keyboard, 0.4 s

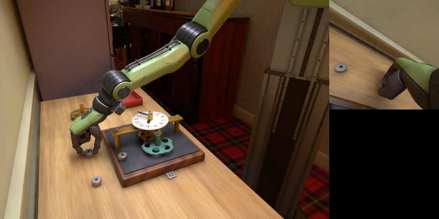R -226 410 539, 1 100 0, -96 1 -27, 9, tips 15 29 124, 15 63 125, 7 44 63, -10 42 56. Base. Camera 430, 0 44 90, 100 -1 0

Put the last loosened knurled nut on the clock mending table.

> f5 q1 x9 thumb 0 -7 3 index -1 7 3
